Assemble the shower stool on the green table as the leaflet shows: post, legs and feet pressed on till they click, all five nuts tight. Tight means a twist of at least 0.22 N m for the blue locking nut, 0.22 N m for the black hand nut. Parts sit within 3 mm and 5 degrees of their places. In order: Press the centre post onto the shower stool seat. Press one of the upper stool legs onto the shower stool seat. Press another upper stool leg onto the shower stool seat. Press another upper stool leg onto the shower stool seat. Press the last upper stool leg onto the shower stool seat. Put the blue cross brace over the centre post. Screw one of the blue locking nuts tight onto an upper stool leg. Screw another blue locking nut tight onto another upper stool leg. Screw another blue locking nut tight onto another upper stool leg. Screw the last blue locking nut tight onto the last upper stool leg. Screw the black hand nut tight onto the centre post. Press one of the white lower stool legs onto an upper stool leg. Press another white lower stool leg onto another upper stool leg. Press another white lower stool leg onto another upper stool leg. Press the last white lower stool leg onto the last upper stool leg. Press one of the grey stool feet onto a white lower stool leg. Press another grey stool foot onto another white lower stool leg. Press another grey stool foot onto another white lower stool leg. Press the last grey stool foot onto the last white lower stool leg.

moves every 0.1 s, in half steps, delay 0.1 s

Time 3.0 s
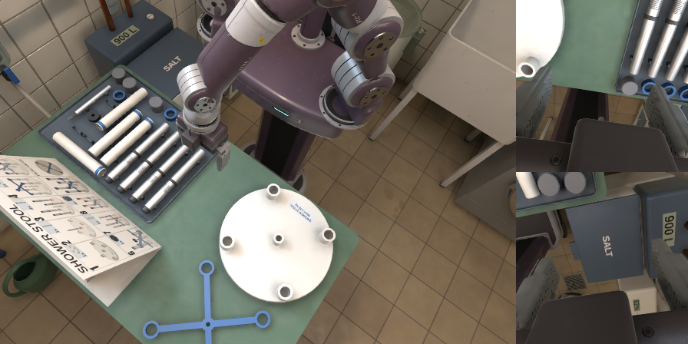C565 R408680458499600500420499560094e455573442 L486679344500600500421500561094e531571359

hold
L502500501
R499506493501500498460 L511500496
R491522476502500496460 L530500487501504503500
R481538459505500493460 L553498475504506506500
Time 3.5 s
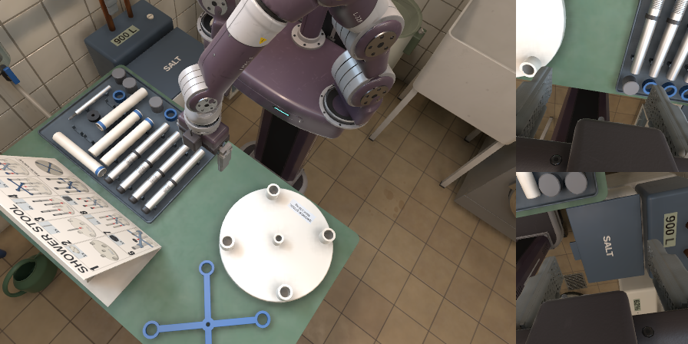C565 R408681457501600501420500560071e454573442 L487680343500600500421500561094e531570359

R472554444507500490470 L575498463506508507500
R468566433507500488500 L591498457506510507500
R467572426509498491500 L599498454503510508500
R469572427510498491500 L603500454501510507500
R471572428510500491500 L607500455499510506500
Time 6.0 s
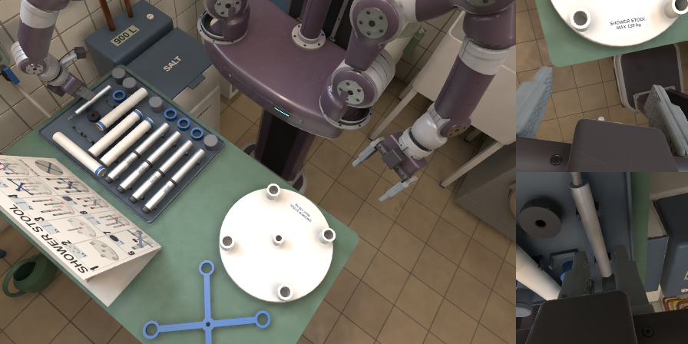C565 R390731417520594527421499562026e420622412 L585686332465592479449500586094e586569360

hold
hold
hold
R502496501 L504500500
hold
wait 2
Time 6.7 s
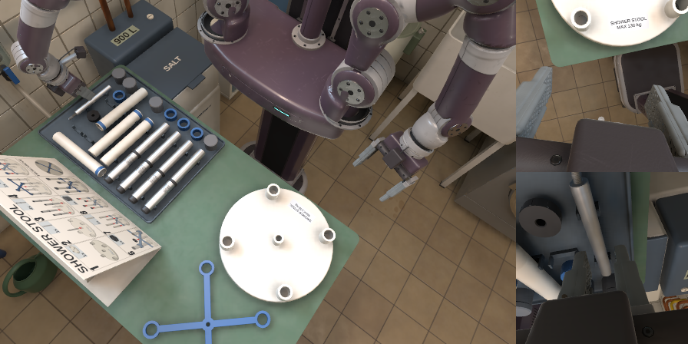C565 R390731417520594527421499562026e420622412 L586686332465591479449500586094e586569360

R505500502500498500500
R511502505
R509510504
R505522502
R502534501
R502538501
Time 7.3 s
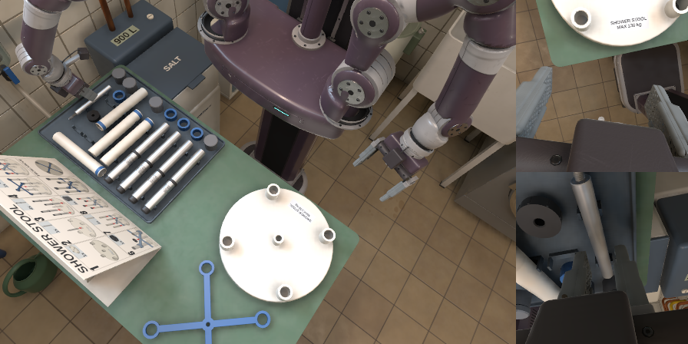C565 R391733418520594527421499561026e419623412 L586686332465591479449500586094e586569360

R502532501
R502522501500500500500
R502510501
hold
hold
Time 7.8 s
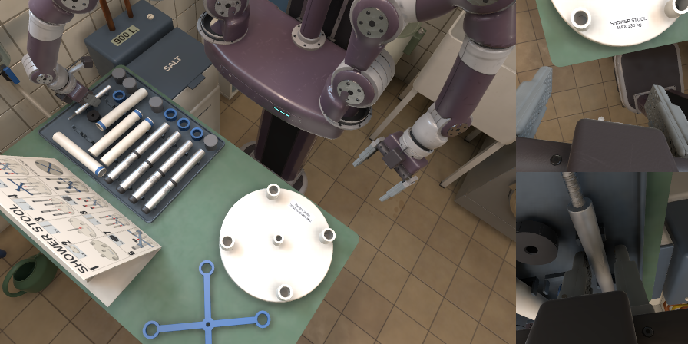C565 R391741418521594527421500561026e418630411 L586686332465591479449500586094e586569360

R501498498500500500474
hold
R502500501
hold
R501496503
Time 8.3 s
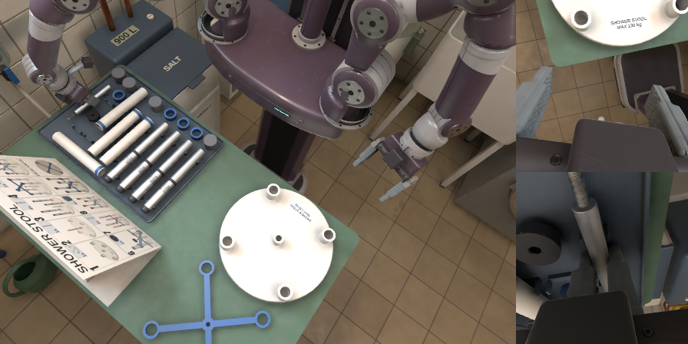C565 R391741418521594527421500561015e418630411 L586686332465591479449500586094e586569360

R501476503
R503454499499498502500
R510438491496494505500
R522436479494488508500
R541436461492480514500
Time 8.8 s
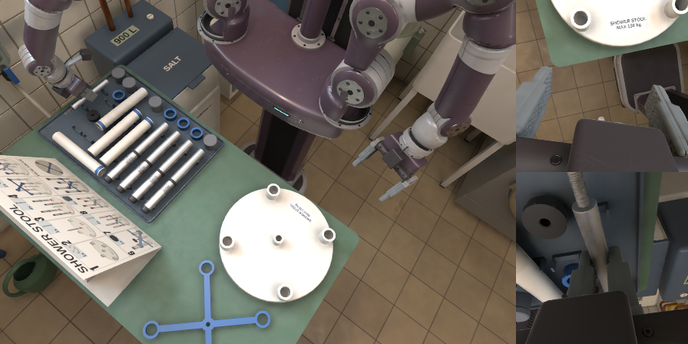C565 R392733417518595526419499559015e420622411 L585686332465591479449500586094e586569360

R560444443488476517500
R574454432485476513500
R580466428484476511500
R583478425482476507500
R584484423480478506500
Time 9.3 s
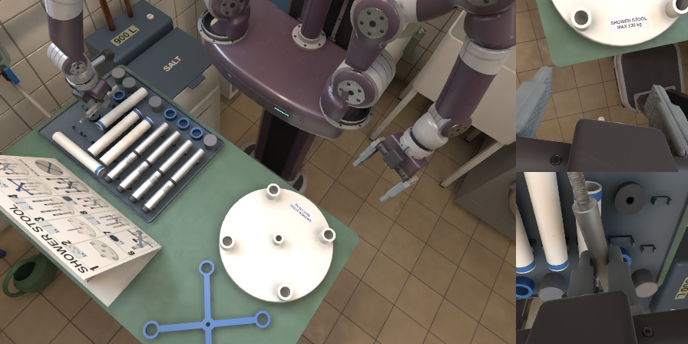C565 R409719400499599517409492540015e434601404 L586686332465591479449500586094e586569360

R584488423480478506500
R585488422479478504500
R587490422478478501500
R589492423477478503500
R588494425477478503500
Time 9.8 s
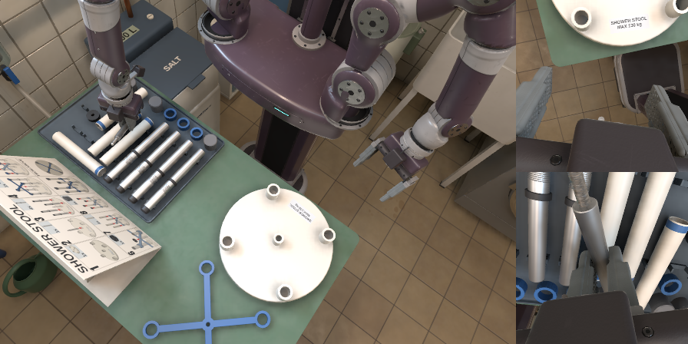C565 R429716382493600500403493524015e449593394 L586686332465591479449500586094e586569360

R592494425475476502500
R596496426476476500500e546494455
R594494426474476499500e555498465 Le497502501
R593490427472476499500
R593488427471474496500
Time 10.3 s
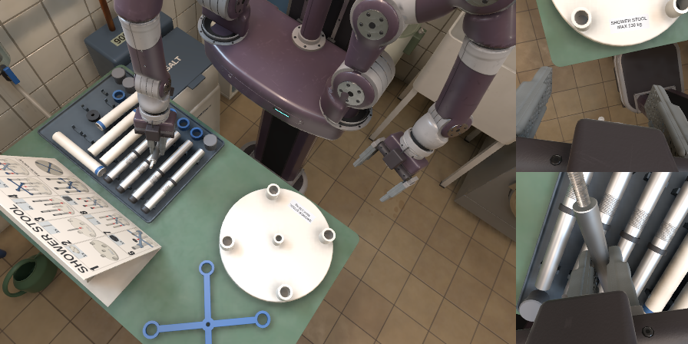C565 R452714361492597478400493505015e464590385 L586686332465591479449500586094e585569360

R594486426472474494500
R594486426473476492500
R596486426474476491500
R597486429473476488500
R600484432473476486500
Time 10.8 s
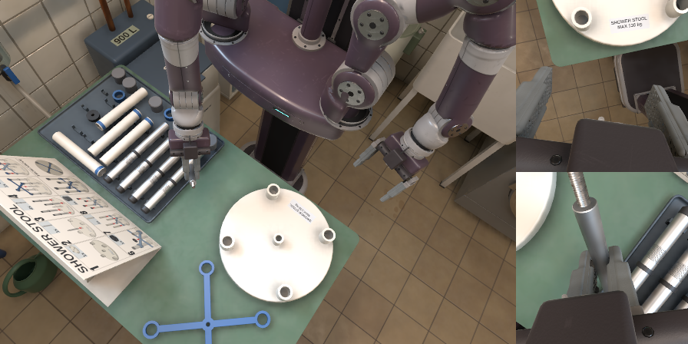C565 R480710340504588453402496483015e478591378 L586686332465591479449500586094e585569360

R601484435473476486500
R602484438474474484500
R602484438475474482500
R602484438473474482500
R598486441473474482500
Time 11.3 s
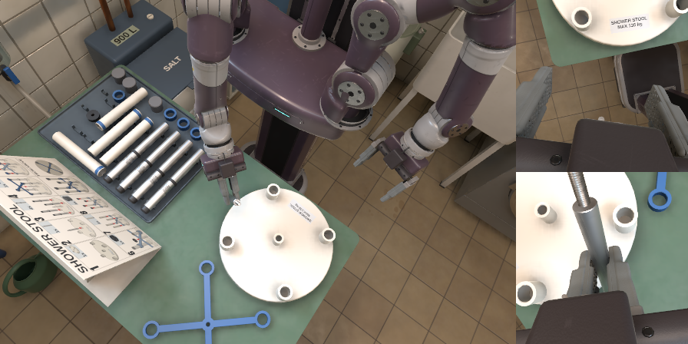C565 R506707323527574438408501462015e490595372 L586686332465591479449500586094e585569360

R594488445473474482500
R588490449471476481500
R577496455471476483500
R565504461472476483500
R550512472474478484500
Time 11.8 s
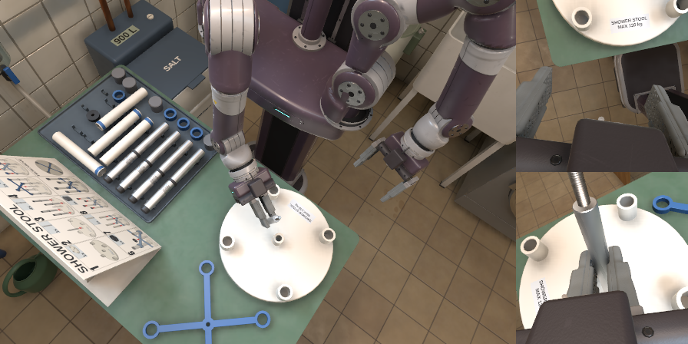C565 R530705309551552431419503442015e498606365 L586686332465591479449500586094e585569360

R537516481476480485500
R522516490481484489500
R510514498488490493500
R504508502
R499502502498498499500
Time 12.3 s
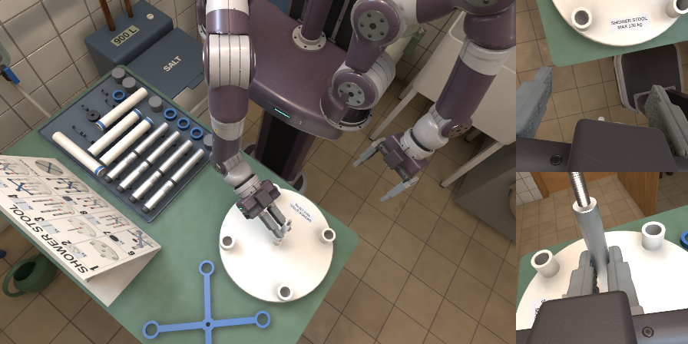C565 R537708305564535432428500431015e498621359 L586686332465591479449500586094e585569360

hold
R499498502
hold
hold
hold
R498498504
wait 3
R502502505
R504506506
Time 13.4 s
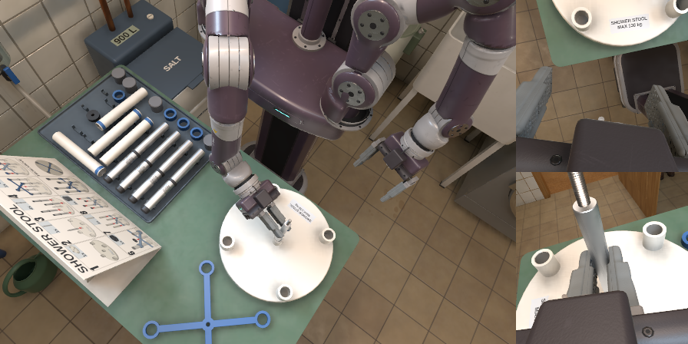C565 R537709305565535433428500430015e497622359 L586686332465591479449500586094e585569360

R505512504
R501518503
R499524502
R497526501
R498530504
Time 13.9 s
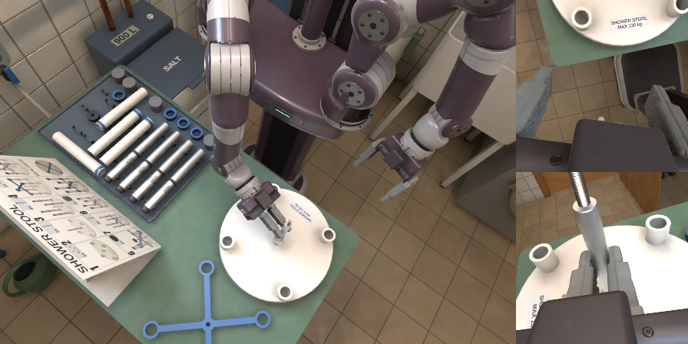C565 R538713305565535433428500430015e498626358 L586686332465591479449500586094e585569360

R498530504
R499526502502500501500
R499520502
R498524504505500504500
R498528504
